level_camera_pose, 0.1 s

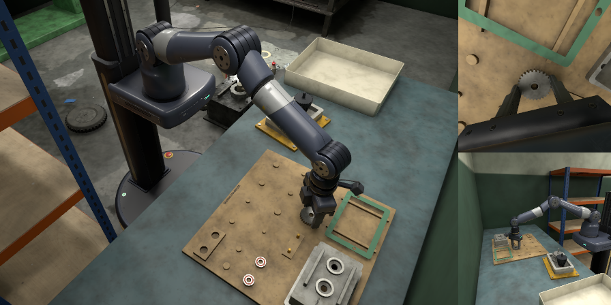R 229 783 501, -1 100 0, 13 0 -99, 55. Base. Camera 811, 0 73 68, 100 0 0
R557696375499600500513500401055 B500500500

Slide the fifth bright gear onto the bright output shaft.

R557693376499600500514500401045
